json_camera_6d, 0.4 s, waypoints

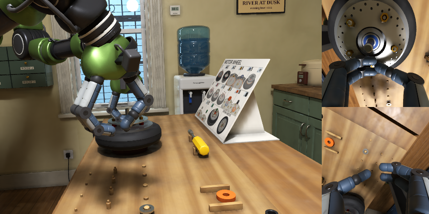R -71 41 429, 4 98 18, -81 14 -58, 16, tips 0 -17 130, 12 16 131, -12 16 131. L -92 45 761, 3 98 19, 99 0 -12, 0, tips 0 7 128, 12 -6 129, -12 -3 128. Base. Camera 284, -4 -98 -18
{"right": {"position": [-0.071, 0.041, 0.429], "rotation": [0.591, 0.124, -0.797, -0.806, 0.140, -0.576], "gripper": 0.016, "thumb": [0.000, -0.017, 0.130], "index": [0.012, 0.016, 0.131], "middle": [-0.012, 0.016, 0.131]}, "left": {"position": [-0.092, 0.045, 0.761], "rotation": [0.118, -0.190, 0.975, 0.993, -0.002, -0.121], "gripper": 0.000, "thumb": [0.000, 0.007, 0.128], "index": [0.012, -0.006, 0.129], "middle": [-0.012, -0.003, 0.128]}, "base": [0.000, 0.000, 0.000]}

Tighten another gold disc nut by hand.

{"right": {"position": [-0.071, 0.041, 0.428], "rotation": [0.591, 0.123, -0.797, -0.806, 0.140, -0.576], "gripper": 0.016, "thumb": [0.000, -0.017, 0.130], "index": [0.012, 0.015, 0.131], "middle": [-0.012, 0.016, 0.131]}, "left": {"position": [-0.092, 0.046, 0.760], "rotation": [0.400, -0.180, 0.899, 0.916, 0.036, -0.400], "gripper": 0.000, "thumb": [0.000, 0.003, 0.126], "index": [0.012, -0.003, 0.128], "middle": [-0.012, -0.003, 0.128]}, "base": [0.000, 0.000, 0.000]}
